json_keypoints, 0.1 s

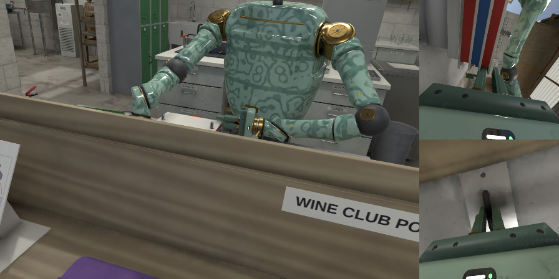R 674 -89 46, 40 15 -91, 35 -94 -1, 13. L 331 -25 119, 43 -90 1, 0 1 100, 14. Base. Camera 1197 553 527, -74 -52 -42, -60 80 7
{"right": {"points": [626.1, -107.3, 154.8, 667.8, -73.6, 46.1, 679.3, -104.8, 46.0]}, "left": {"points": [278.6, 83.2, 117.9, 330.9, -24.7, 135.9, 330.8, -25.0, 101.7]}, "base": [0.0, 0.0, 0.000]}

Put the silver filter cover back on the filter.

{"right": {"points": [626.4, -107.2, 155.2, 670.5, -79.6, 46.6, 677.4, -98.4, 46.5]}, "left": {"points": [278.5, 84.3, 118.2, 330.7, -23.6, 136.3, 330.6, -23.9, 102.1]}}
